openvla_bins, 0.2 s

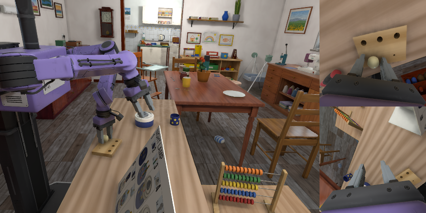R -55 19 821, 34 85 40, -71 51 -48, 46. L -264 155 970, -5 93 37, -54 29 -79, 46. Base. Camera 1328, 5 -93 -37

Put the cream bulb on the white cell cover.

128 128 128 128 128 128 124 128 128 128 128 128 128 0 128 128 128
